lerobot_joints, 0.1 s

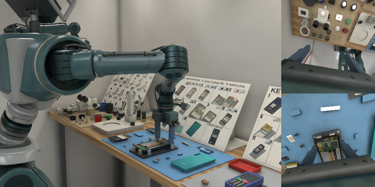R joints 95 41 -117 98 -89 66 -123, 464 -198 40, 0 2 -100, -1 -100 -2, 72. L joints -6 110 19 105 113 -96 21, 365 430 296, 0 0 -100, 0 -100 0, 110. Torso joints 343. Base. Camera -278 -1026 415, 59 79 -17, 80 -60 1
{"right_j1.pos": 95.1, "right_j2.pos": 41.1, "right_j3.pos": -116.7, "right_j4.pos": 98.3, "right_j5.pos": -88.6, "right_j6.pos": 65.5, "right_j7.pos": -123.4, "right_grip.pos": 66, "left_j1.pos": -6.0, "left_j2.pos": 110.0, "left_j3.pos": 18.7, "left_j4.pos": 105.2, "left_j5.pos": 112.5, "left_j6.pos": -95.9, "left_j7.pos": 20.8, "left_grip.pos": 100, "t1.pos": 343.4, "forward.pos": 0.0, "left.pos": 0.0, "turn_left.pos": 0.0}

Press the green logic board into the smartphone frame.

{"right_j1.pos": 95.0, "right_j2.pos": 41.0, "right_j3.pos": -116.7, "right_j4.pos": 98.2, "right_j5.pos": -88.6, "right_j6.pos": 65.4, "right_j7.pos": -123.4, "right_grip.pos": 75, "left_j1.pos": -6.0, "left_j2.pos": 110.0, "left_j3.pos": 18.7, "left_j4.pos": 105.2, "left_j5.pos": 112.5, "left_j6.pos": -95.9, "left_j7.pos": 20.8, "left_grip.pos": 100, "t1.pos": 343.2, "forward.pos": 0.0, "left.pos": 0.1, "turn_left.pos": 0.0}
